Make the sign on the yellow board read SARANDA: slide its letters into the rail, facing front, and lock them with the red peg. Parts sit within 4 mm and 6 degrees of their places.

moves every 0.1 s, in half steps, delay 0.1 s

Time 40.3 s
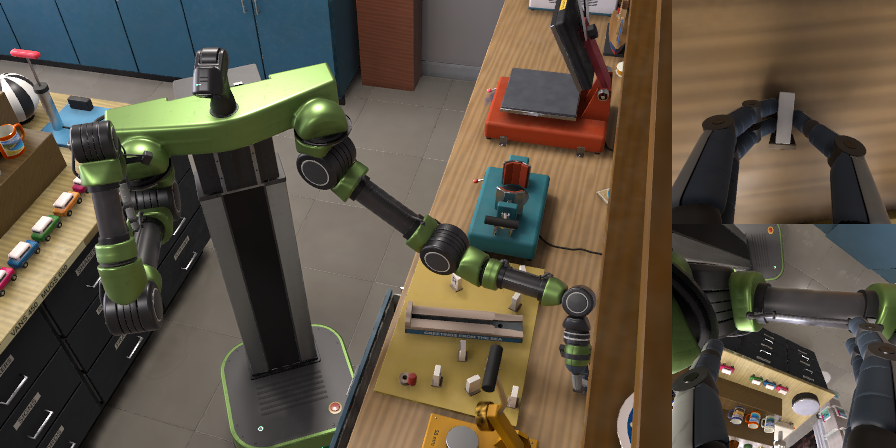C545 R363752526500600500527500404127t500425646i512574647m488574647e372773471 L622891488529594483449500414011t500515646i512487647m488487647e539831554

Lt500483491i500513494m500513494
L496494502t500484492i500514494m500514494
L496488502
L496478502t500485493
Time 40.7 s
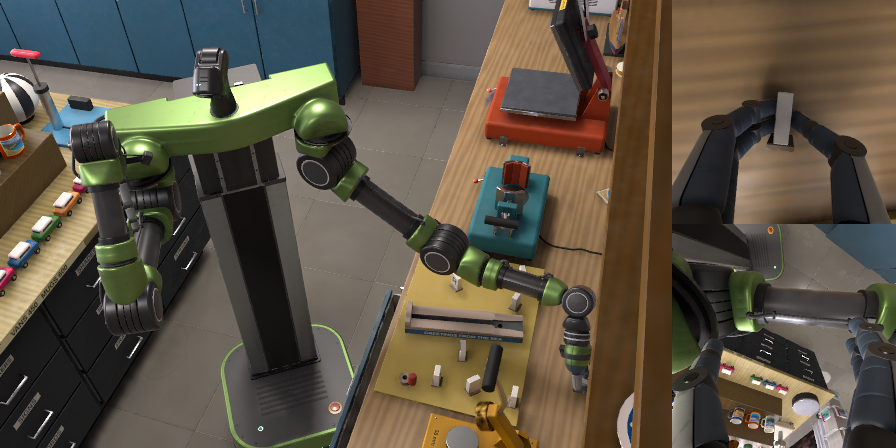C545 R363752526500600500527500404127t500425646i512574647m488574647e372773471 L622891488529594483449500414008t500512644i512487646m488487646e539831554

L496468502
L496462502
L498462501
L496472502
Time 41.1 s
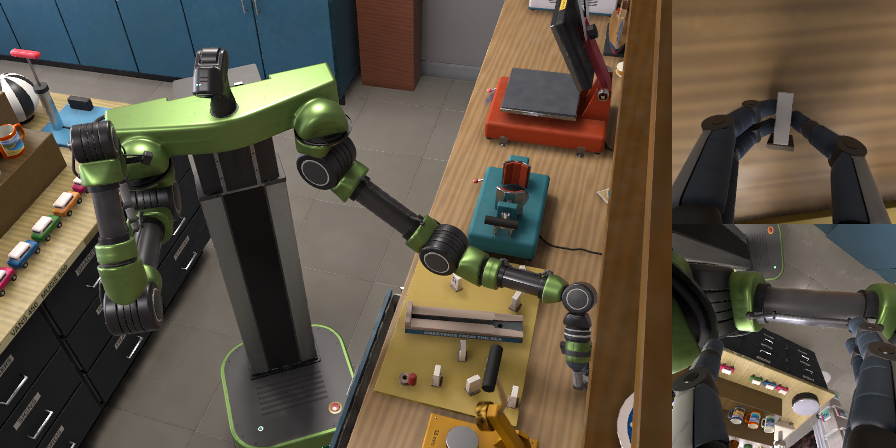C545 R363752526500600500527500404127t500425646i512574647m488574647e372773471 L622887488529594483449500414008t500513644i512487646m488487646e538832554

hold
hold
hold
hold
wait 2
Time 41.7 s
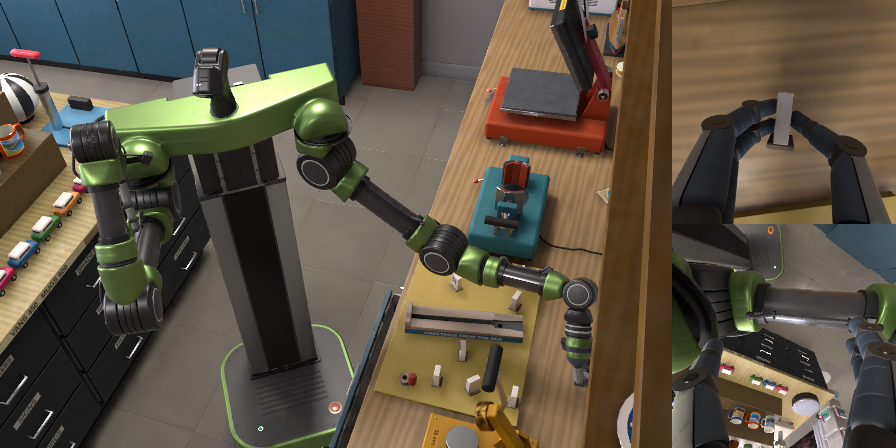C545 R363752526500600500527500404127t500425646i512574647m488574647e372773471 L622884488529594483449500414008t500513644i512487646m488487646e538832554

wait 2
R497498504 L496492502
R497490504e504494500 L496484502e501488497
R496476502e503480501 L496472502e501474497
R496462502e502466499 L498460501e501458497
R495450503e502454499 L496448502e501452497
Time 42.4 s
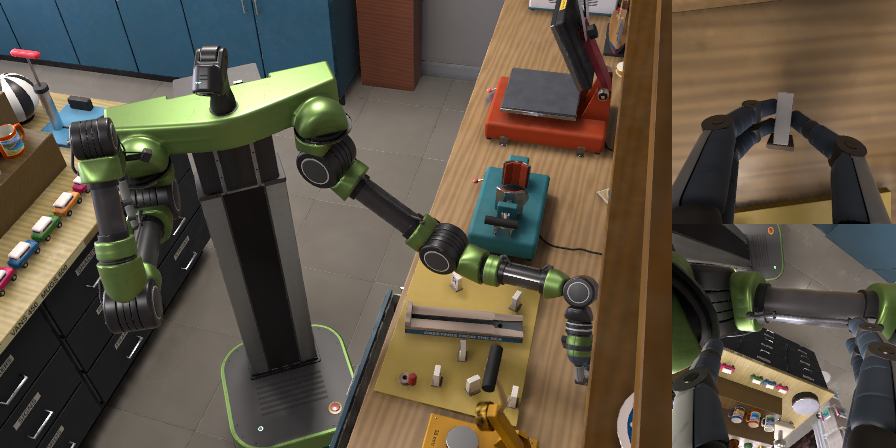C545 R363750526500600500527500404127t500425646i512574647m488574647e372771471 L622881488529594483449500414008t500513644i512487646m488487646e538831554

R495444503e503450501 L496440502e501448497
R496442502e503448501 L496440502e501448497
R496450502e503454501 L498446501e501448497
R496456502e504460500 L498452501e501450497
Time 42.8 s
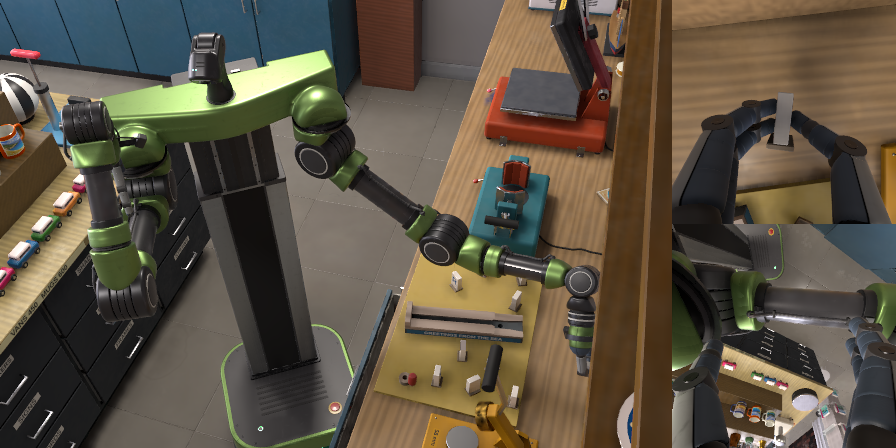C545 R363740526500600500527500404127t500425646i512574647m488574647e372762471 L621871488529594483449500414008t500513644i512487646m488487646e538823554

R496458502e502462499 L496454502e501452497
R496456502e502460499 L496454502e500452500
R496456502e502460499 L496454502e500452500
R496456502e502460499 L496452502e502450499
